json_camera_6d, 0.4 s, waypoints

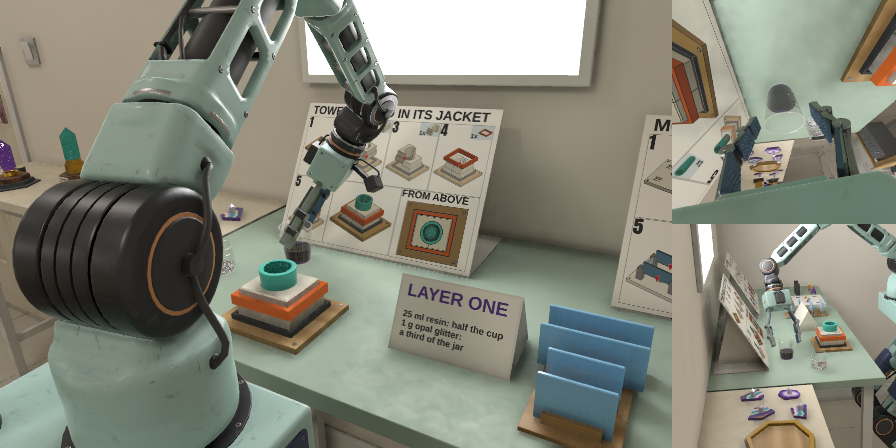R -70 7 998, -45 75 47, -30 37 -88, 87. Base. Camera 1230, -6 -93 -36
{"arm": {"position": [-0.070, 0.007, 0.998], "rotation": [0.838, 0.542, -0.060, -0.302, 0.370, -0.878], "gripper": 0.087}, "base": [0.000, 0.000, 0.000]}

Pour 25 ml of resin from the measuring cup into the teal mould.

{"arm": {"position": [-0.073, 0.029, 1.008], "rotation": [0.838, 0.542, -0.060, -0.302, 0.370, -0.878], "gripper": 0.055}, "base": [0.000, 0.000, 0.000]}
